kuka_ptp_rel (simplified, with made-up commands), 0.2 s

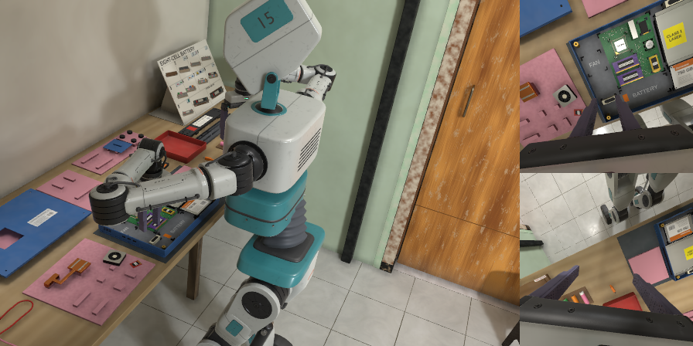R joints 96 89 -86 133 -83 97 -102, 304 -355 174, 0 1 -100, 55 83 1, 128. L joints 80 53 -90 130 -100 87 64, 336 185 80, 1 -1 -100, -24 -97 1, 42. Torso joints 366. Base. Camera -409 1313 1094, 29 -81 -51, -91 -40 12

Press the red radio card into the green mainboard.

R: PTP_REL {A1 -0.02, A2 0.00, A3 -0.02, A4 -0.06, A5 -0.01, A6 -0.02, A7 -0.06}
L: PTP_REL {A1 -0.80, A2 11.06, A3 0.23, A4 3.14, A5 -0.27, A6 -1.86, A7 -12.20}
